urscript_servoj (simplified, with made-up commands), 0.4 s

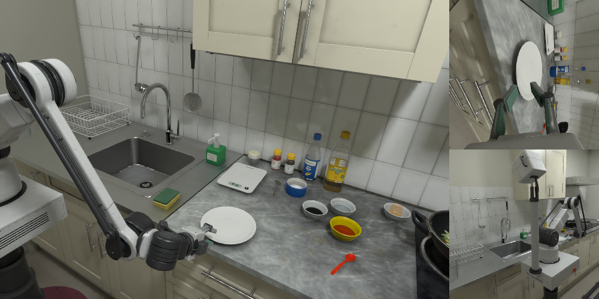R joints 87 57 149 60 85 3, 278 -699 912, 87 -4 -50, 50 -2 87, 30. Torso joints 370. Base. Camera -351 -1034 1571, 81 39 -44, 46 -89 6
servoj([1.5228, 0.9942, 2.5930, 1.0457, 1.4891, 0.0463])
rq_move(195)
set_torso([0.370])
set_base([0.000, 0.000, 0.0000])

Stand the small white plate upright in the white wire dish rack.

servoj([1.4839, 1.0403, 2.6146, 1.0434, 1.4552, 0.0662])
